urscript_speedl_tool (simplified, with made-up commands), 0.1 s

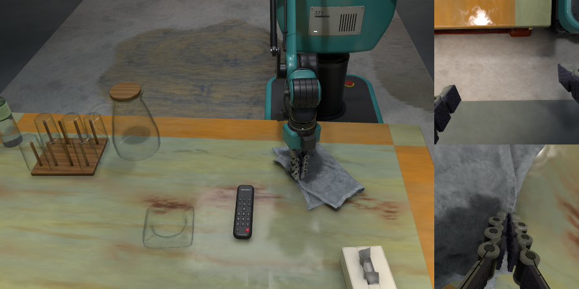R 166 810 836, 0 100 0, -94 0 -33, 2. L 672 573 930, -26 96 -2, -7 0 100, 116. Camera 845, -4 64 77, 100 7 0

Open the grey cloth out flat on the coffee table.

right: speedl(in_tool([-0.013, -0.120, -0.076, 0.00, 0.00, 0.00]), a=5)
right: rq_move(255)
left: speedl(in_tool([0.000, 0.000, 0.000, 0.00, 0.00, 0.00]), a=5)
left: rq_move(0)
